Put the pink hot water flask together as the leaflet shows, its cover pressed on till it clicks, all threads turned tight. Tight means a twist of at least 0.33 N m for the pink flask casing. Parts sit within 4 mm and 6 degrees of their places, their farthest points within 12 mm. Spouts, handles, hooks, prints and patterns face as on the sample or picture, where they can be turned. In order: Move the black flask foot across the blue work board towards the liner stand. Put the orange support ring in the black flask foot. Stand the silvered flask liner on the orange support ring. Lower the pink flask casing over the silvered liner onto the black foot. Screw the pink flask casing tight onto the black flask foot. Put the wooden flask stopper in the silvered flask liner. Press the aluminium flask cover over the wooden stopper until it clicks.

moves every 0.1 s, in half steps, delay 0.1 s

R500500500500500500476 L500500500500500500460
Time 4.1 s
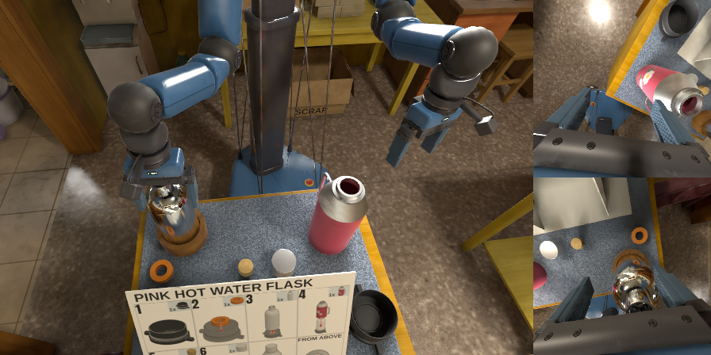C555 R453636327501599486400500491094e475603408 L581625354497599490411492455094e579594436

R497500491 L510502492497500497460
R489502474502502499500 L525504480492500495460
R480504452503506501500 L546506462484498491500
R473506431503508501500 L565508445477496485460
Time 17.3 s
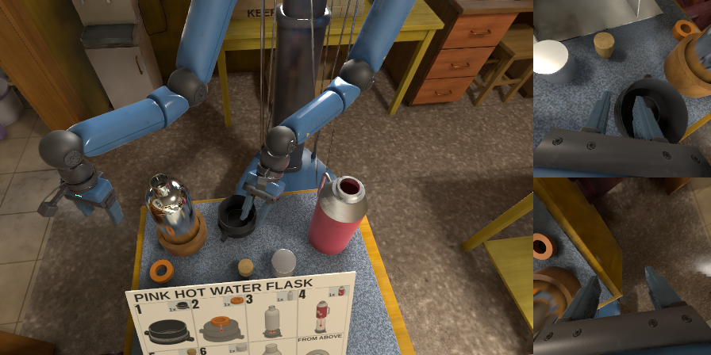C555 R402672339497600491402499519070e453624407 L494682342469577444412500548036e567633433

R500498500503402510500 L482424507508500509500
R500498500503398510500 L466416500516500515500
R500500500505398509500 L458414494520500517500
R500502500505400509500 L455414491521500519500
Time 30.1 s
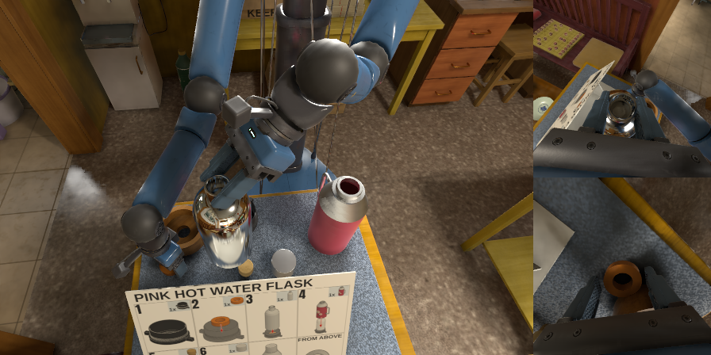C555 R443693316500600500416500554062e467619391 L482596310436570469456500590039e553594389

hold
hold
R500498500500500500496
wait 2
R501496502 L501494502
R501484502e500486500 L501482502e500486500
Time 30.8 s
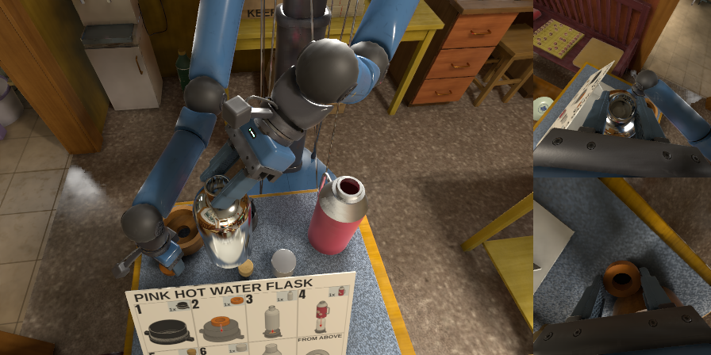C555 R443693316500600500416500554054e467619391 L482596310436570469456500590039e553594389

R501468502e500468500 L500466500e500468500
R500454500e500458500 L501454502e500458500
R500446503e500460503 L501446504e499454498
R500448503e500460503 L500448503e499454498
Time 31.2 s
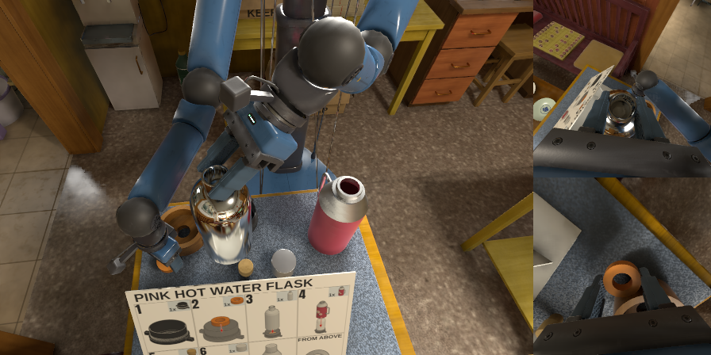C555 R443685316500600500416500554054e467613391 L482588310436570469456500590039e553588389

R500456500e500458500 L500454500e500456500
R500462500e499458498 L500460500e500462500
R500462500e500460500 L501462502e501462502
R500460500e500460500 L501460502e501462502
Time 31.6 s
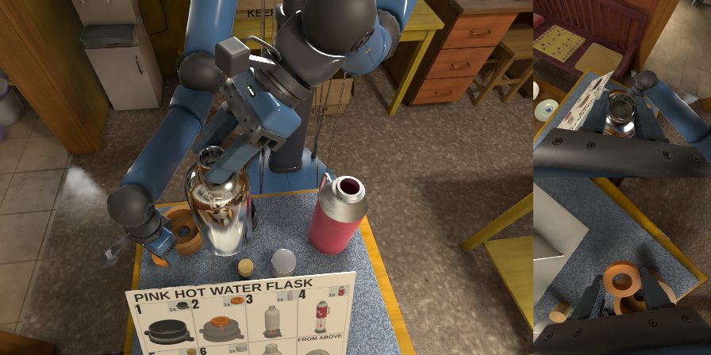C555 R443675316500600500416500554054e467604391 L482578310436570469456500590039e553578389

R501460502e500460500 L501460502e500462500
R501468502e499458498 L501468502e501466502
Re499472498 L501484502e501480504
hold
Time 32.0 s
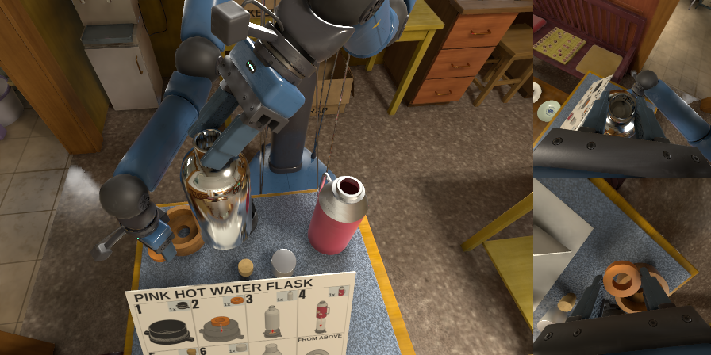C555 R443667316500600500416500554054e467595391 L482571310436570469456500590039e553570389

hold
R500498500
hold
L500496503
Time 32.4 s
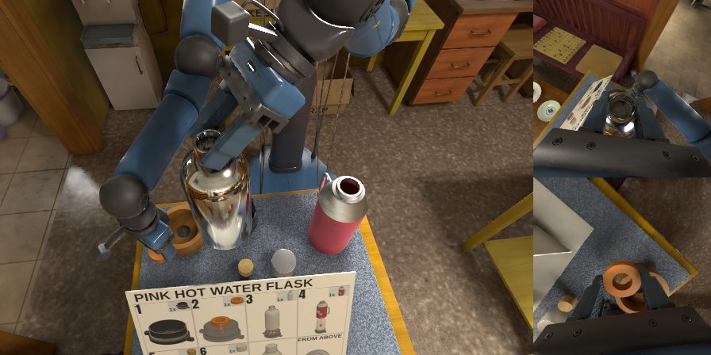C555 R443668316500600500416500554054e467594391 L482571309436570469456500590039e553569389

R513498512
R529502525
R548508541
R565510555
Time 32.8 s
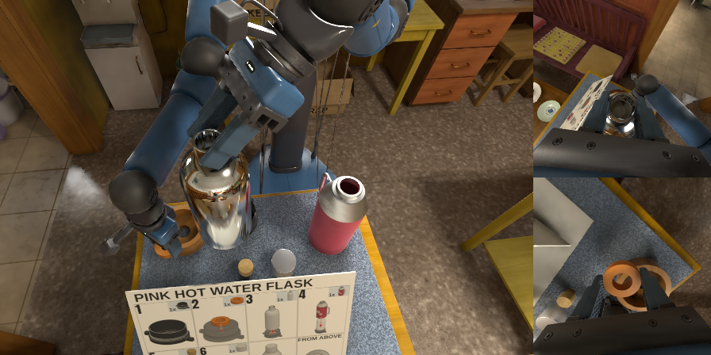C555 R447668319500600500416500554054e469597394 L482571310436570469456500590039e553569389

R575512562
R576512564
R577512566
R579512564
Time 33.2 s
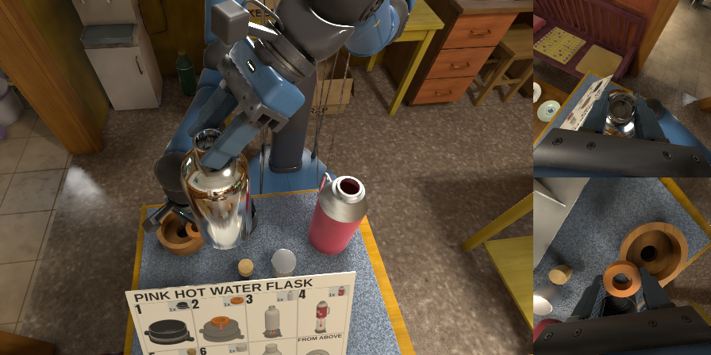C555 R464671333500600500416500554054e477607410 L482571310436570469456500590039e553569389

R575512562
R571512558
R557510548
R540506534
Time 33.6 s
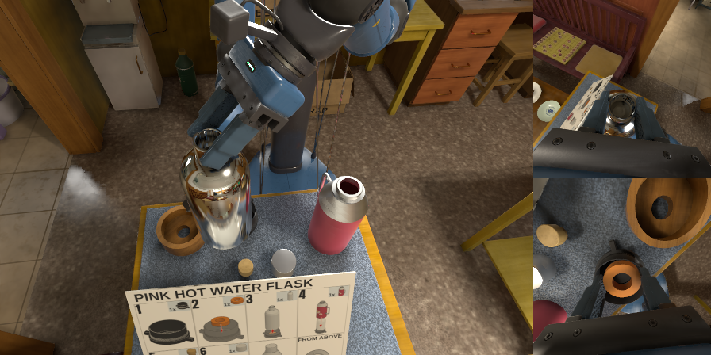C555 R480674346500600500416500554054e483612425 L482571310436570469456500590039e553569389

R521502519
hold
hold
hold
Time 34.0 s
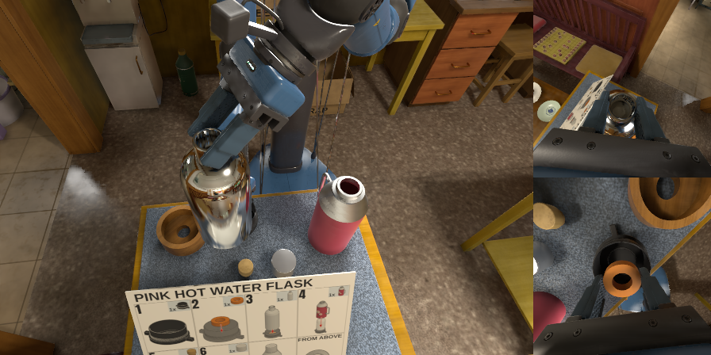C555 R484675350500600500416500554054e484613430 L482571310436570469456500590039e553569389

hold
R500514500
R500528500
R500538500
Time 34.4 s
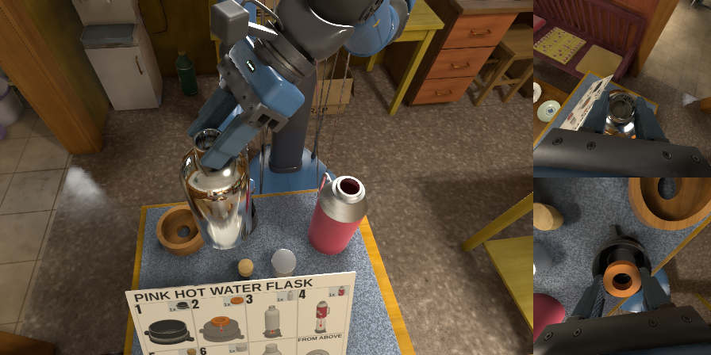C555 R484677350500600500416500554054e484613429 L482571310436570469456500590039e553569389

R500542500
R500542500
R500538500
R501532502
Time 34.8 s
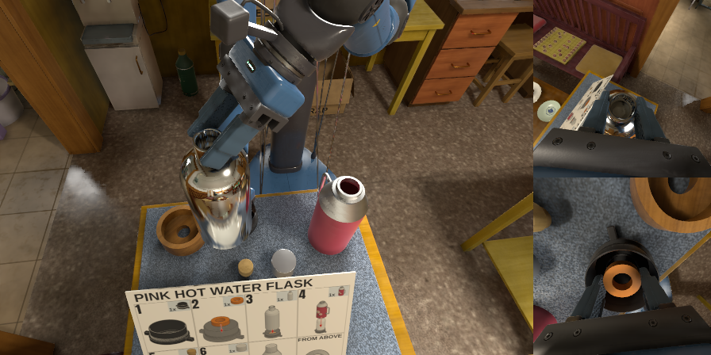C555 R484686349500600500416500554054e484613428 L482571310436570469456500590039e553569389

R501524502
R500514500
R500506500500500500510
R498502501500500500508
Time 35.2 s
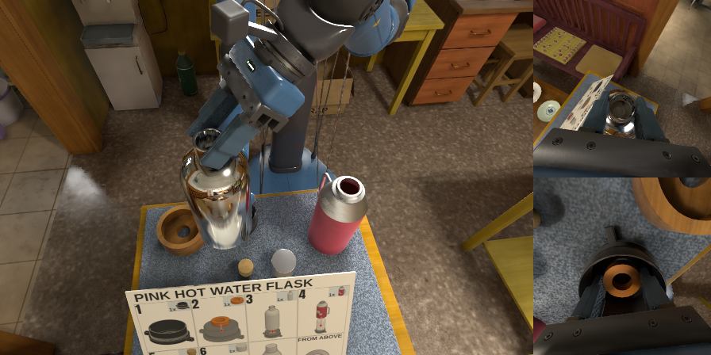C555 R484691349500600500416500554054e484612427 L482571310436570469456500590039e553569389

hold
R501500502
hold
hold
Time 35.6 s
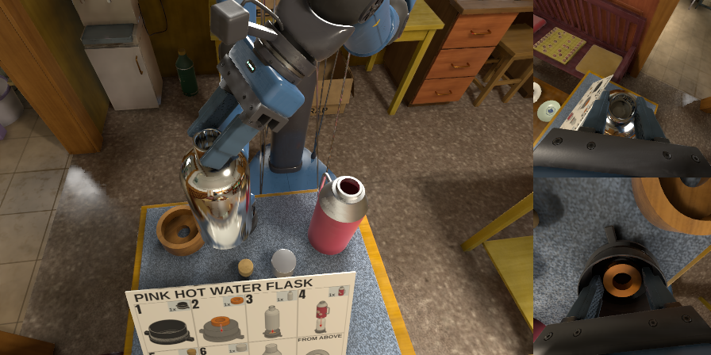C555 R484691349500600500416500554062e484612427 L482571310436570469456500590039e553569389

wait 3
R500480500
R500458500
R500442500
R501436504498500501500 L501500504
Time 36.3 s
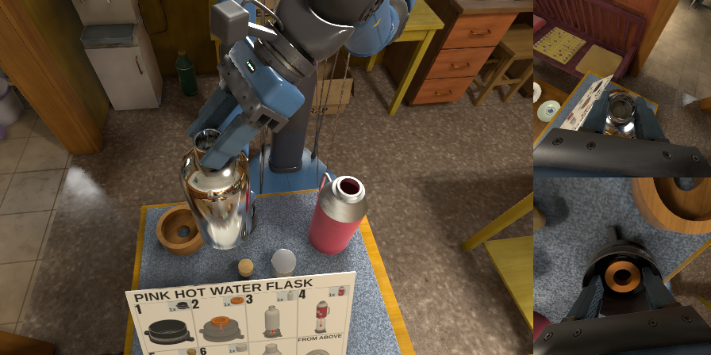C555 R484687349500600500416500554062e484613428 L482571310436570469456500590039e553569389

R511442516493502504500 L500510513
R523454530488502508497 L501526526
R539478548480504514500 L500544543
R551498559475506516500 L498560557
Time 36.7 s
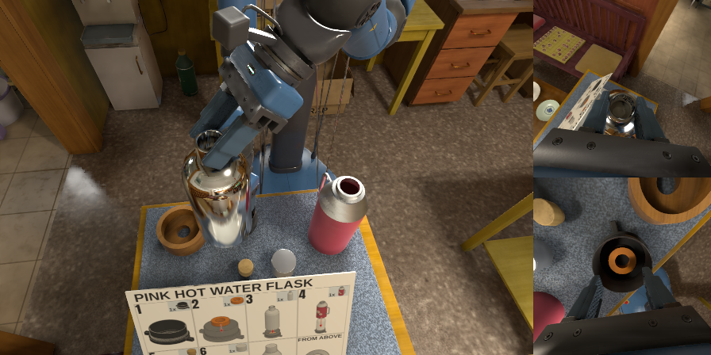C555 R486675352497600495416500554062e484614436 L482574312436570469456500590039e554573392

R553510562472506519500 L499568564
R554514557472506519500 L499570564
R554516551473508518500 L500570561
R553516547474508519500 L498572559
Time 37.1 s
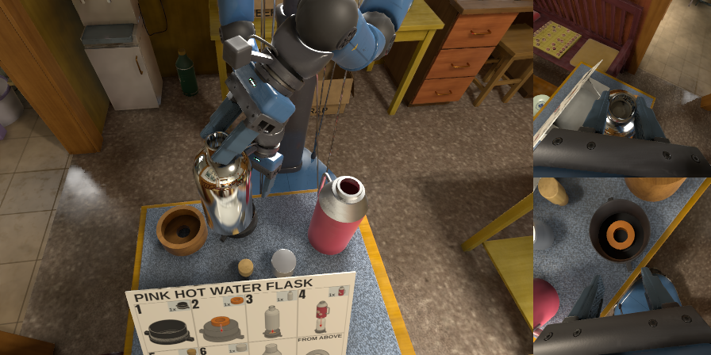C555 R498676365482595475419500558059e481614455 L482589325436570468456500590039e556587403

R551516544474506519500 L498572559500502500500
R548514538476504518500 L501572560
R539510530482504513500 L500568561
R527506519487504509500 L498562557
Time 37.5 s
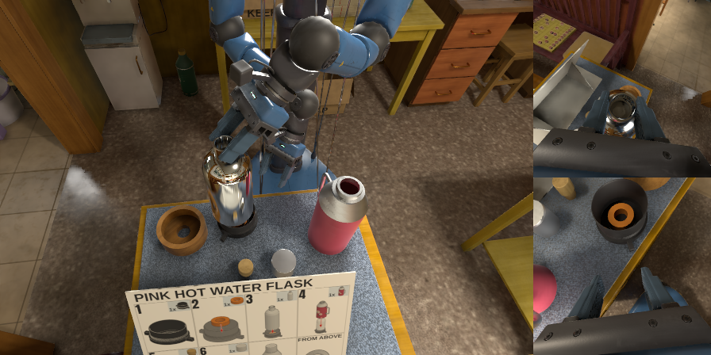C555 R509679375467584458422500562059e474613456 L482605339436570469457501590039e561598416

R513504510 L500548543
L501532528
R500500500 L499514514
hold
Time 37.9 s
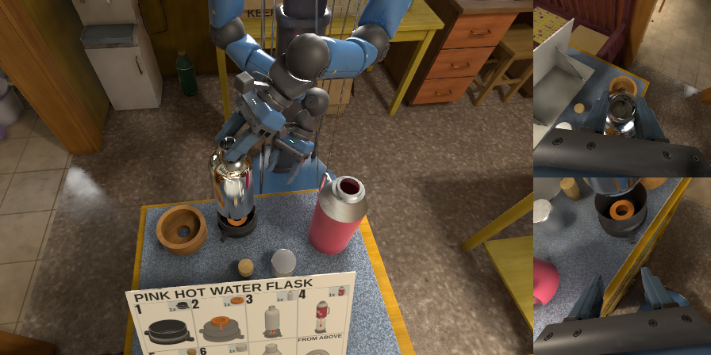C555 R513680377462580454423500563059e475614454 L482616348436570469457500590039e565604425

hold
hold
L503518500
L503536500
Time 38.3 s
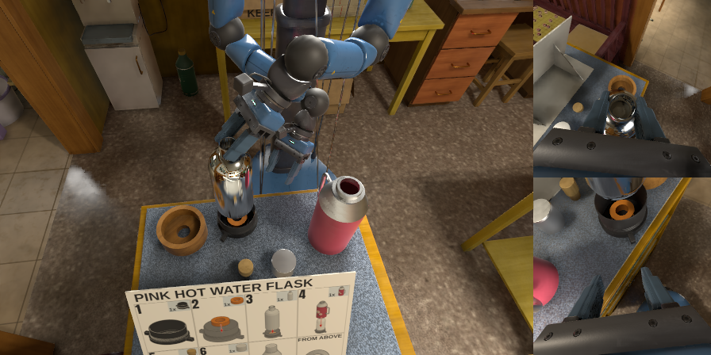C555 R513680377463580454423500563059e475614454 L481617349436570469457500590039e565604426

L501548502
L500548500
L501542502
L501532502
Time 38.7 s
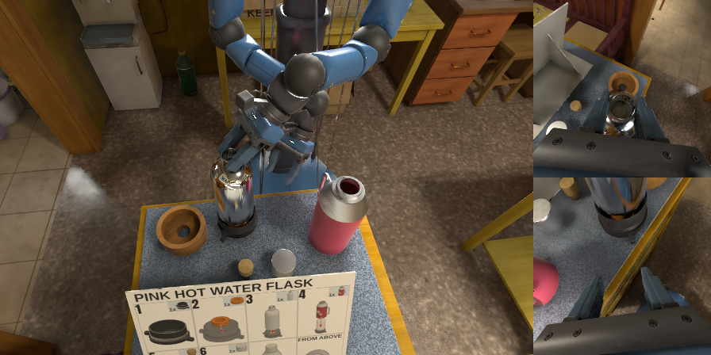C555 R513680377463580454423500563059e475614454 L481627349435570469457500590039e567606428

L500520500
L500508500500500500524
hold
L501500502
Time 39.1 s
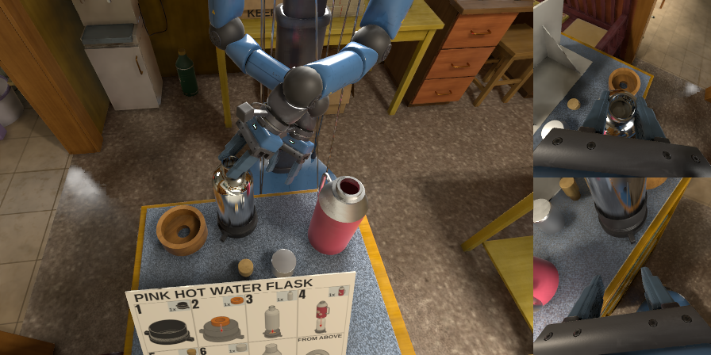C555 R513680377463580454423500563059e475614454 L481632348435570469457500590039e568606429

hold
hold
hold
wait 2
L510480505
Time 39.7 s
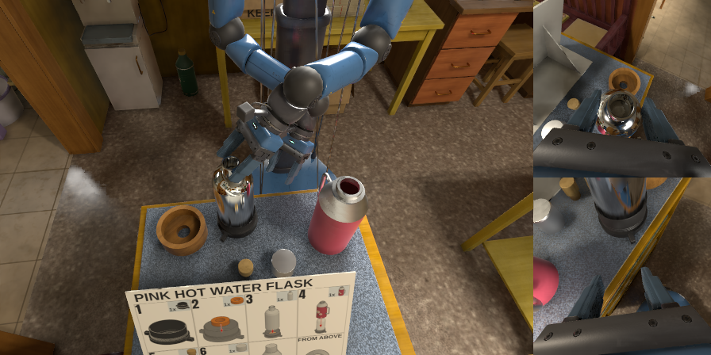C555 R513680377463580454423500563059e475614454 L482632349436570469457500590063e568606429

L519460510
L530448511
L543448508500504500522
L566464497502510499500
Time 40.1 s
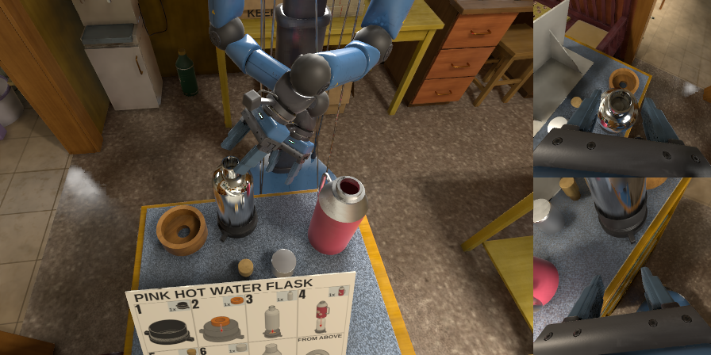C555 R513680377463580454423500563059e475614454 L486625350436570469457500590063e569607430

L589484487502516496500
L602496481502518496500
L605500478502520496500
L605500478502520496500
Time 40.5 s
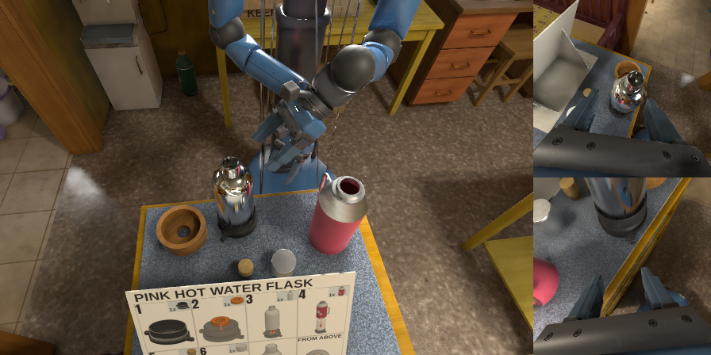C555 R513680377463580454423500563059e475614454 L504620348434571476466500594077e576608428

L604498480502520496500
L604500480502520496500
L605500478502520496500
L602500478502520496500
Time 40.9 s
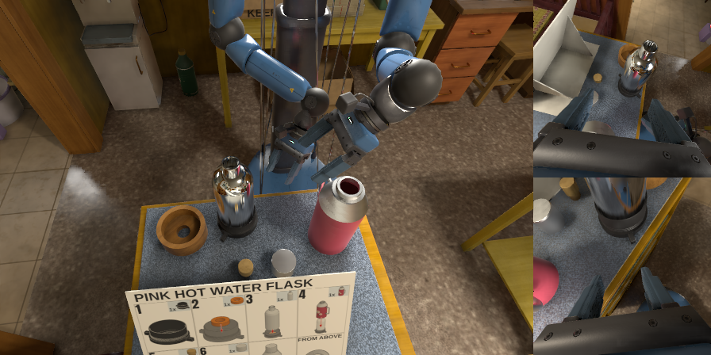C555 R513680377463580454423500563059e475614454 L527619344433573487481500598085e583607423

L597500480499518496500
L576500485500514497500
L552500490500510497500
L525500495
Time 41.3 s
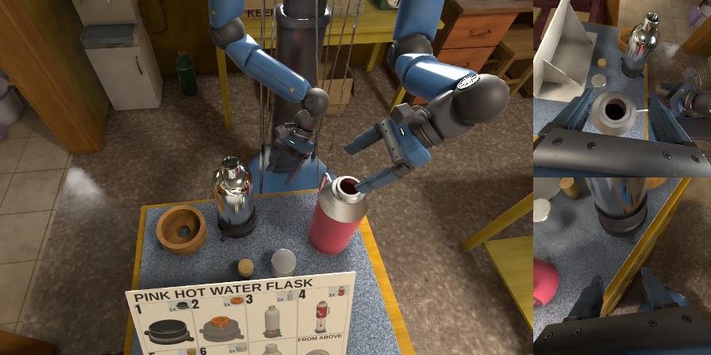C555 R513680377463580454423500563059e475614454 L548619340433575496495500600085e590604416

L507500499
hold
hold
hold
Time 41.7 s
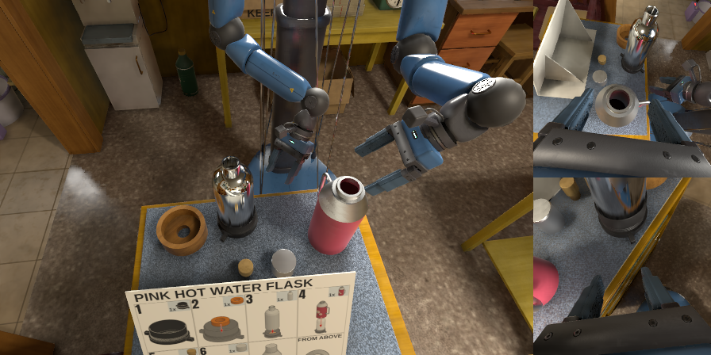C555 R513680377463580454423500563059e475614454 L551619339434575498497500600085e591604415

hold
L499500498
hold
L499500498
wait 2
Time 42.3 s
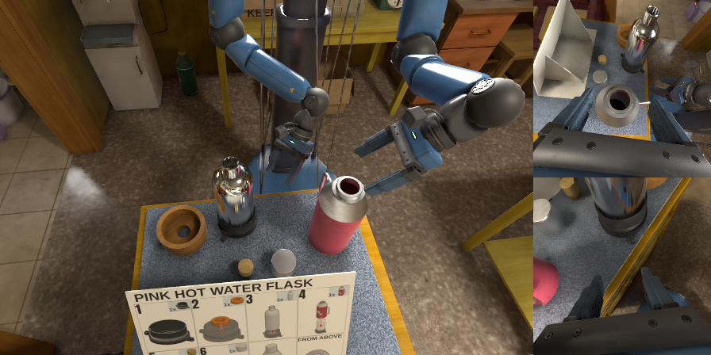C555 R513680377463580454423500563059e475614454 L551620339434575498497500600085e591604415

L493516501
L484534500
L482542500502500499500
L482540500
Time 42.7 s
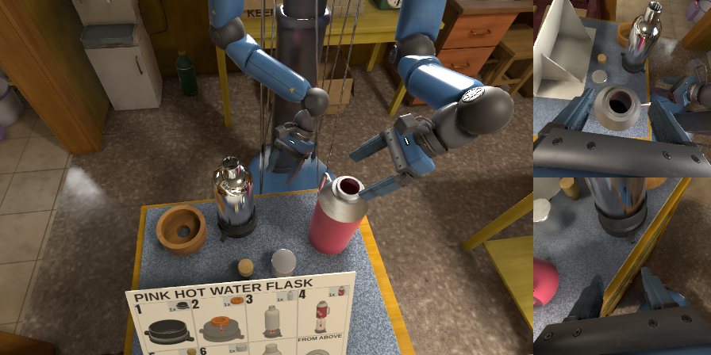C555 R513680377463580454423500563059e475614454 L549625338434575498497500600085e590604416

L483536502
L486530502500500500460
L493518501500500500460
L498506501500500500460
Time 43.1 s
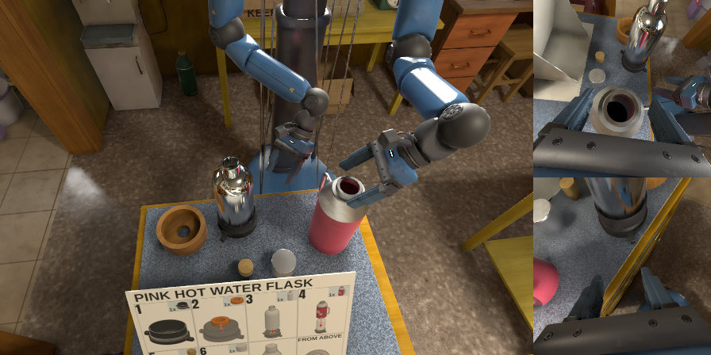C555 R513680377463580454423500563059e475614454 L545632339435576498497499600085e589605417

L500500500
L500498500500500500460
L500498500500500500460
L500500500498500501490
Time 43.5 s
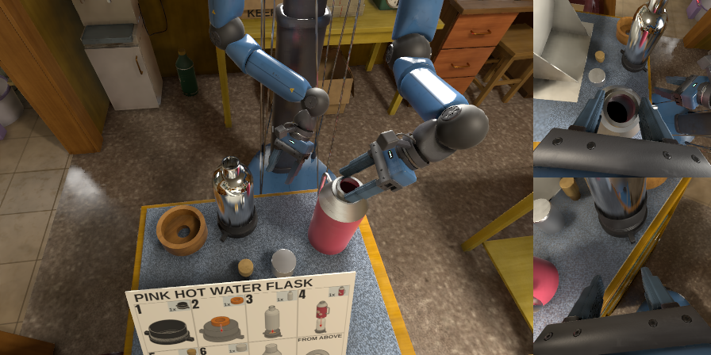C555 R513680377463580454423500563059e475614454 L546632339435576498497500600054e589605418

L500500500498500501490
L500500500500500500490
hold
hold
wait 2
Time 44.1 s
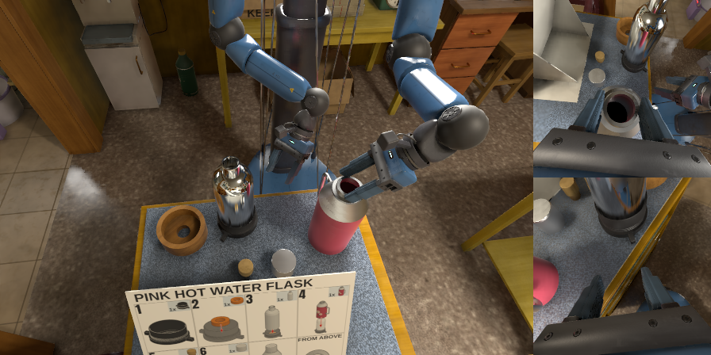C555 R513680377463580454423500563059e475614454 L546632339434575498497500600054e589605418

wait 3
L497478500
L494454500500498500500
L479432494498492501500
L462420493498484501500
